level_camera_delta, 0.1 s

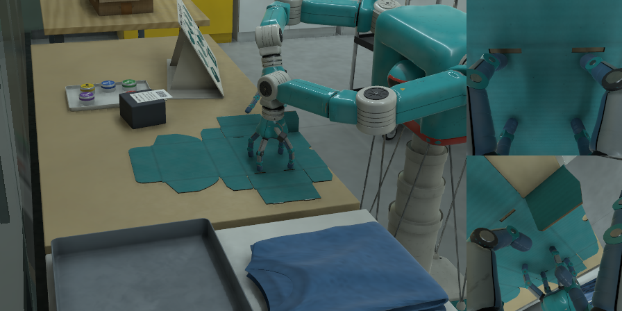R 147 739 1767, 15 91 -38, 36 -40 -84, 40, tips 0 -27 112, 94 0 110, 0 27 111, -94 0 110. L 121 814 1601, 0 100 0, -52 0 -85, 105, tips 0 59 123, 60 0 123, 0 -60 123, -60 0 123. Base. Camera 1629, 1 45 89, 100 -2 0

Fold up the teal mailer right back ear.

R435510513507506502501t500500500i503500497m500499500r497500497 L501517499499500501486t500500500i482500502m500504501r511500502 B500500500
